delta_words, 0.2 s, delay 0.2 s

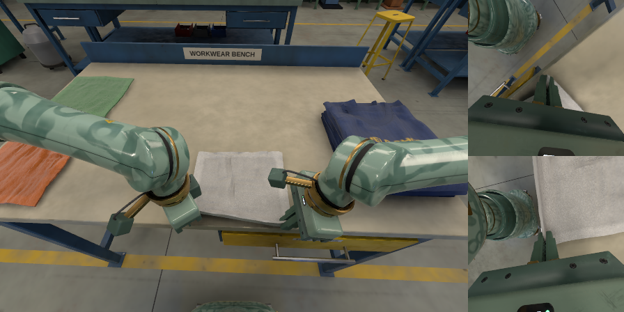R 112 402 137, -27 96 0, 1 0 100, 3. L -107 402 152, -1 100 0, -56 -1 83, 3. Base. Head 0 52. Camera 1263, 0 78 62, 100 0 0

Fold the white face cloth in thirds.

R up 17 away 18 tipnear 7 ccw 1 tipright 1 close 3 L right 2 up 11 away 15 tipnear 7 cw 2 close 2 B500500500
